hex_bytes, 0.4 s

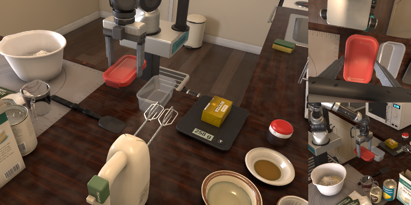R -75 459 791, 0 100 0, 90 0 -43, 97. Camera 557, 3 60 80, 100 -5 0

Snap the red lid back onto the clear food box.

7F68CA7FA7CA81A7FF4F6
